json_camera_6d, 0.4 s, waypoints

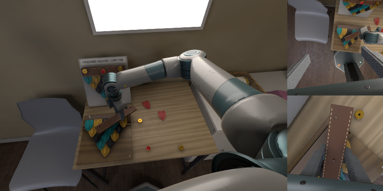R -136 112 779, 0 64 77, 62 60 -50, 47. L -361 -239 301, 0 64 77, 93 -28 24, 128. Base. Head -21 50. Camera 769, 0 -64 -77
{"right": {"position": [-0.136, 0.112, 0.779], "rotation": [0.783, -0.479, 0.396, 0.622, 0.599, -0.505], "gripper": 0.047}, "left": {"position": [-0.361, -0.239, 0.301], "rotation": [-0.367, -0.714, 0.596, 0.930, -0.281, 0.237], "gripper": 0.128}, "base": [0.000, 0.000, 0.000], "head": [-0.375, 0.873]}

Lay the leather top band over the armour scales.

{"right": {"position": [-0.197, 0.102, 0.792], "rotation": [0.994, -0.084, 0.071, 0.110, 0.767, -0.632], "gripper": 0.037}, "left": {"position": [-0.361, -0.239, 0.301], "rotation": [-0.367, -0.715, 0.595, 0.930, -0.281, 0.237], "gripper": 0.128}, "base": [0.000, 0.000, 0.000], "head": [-0.375, 0.872]}
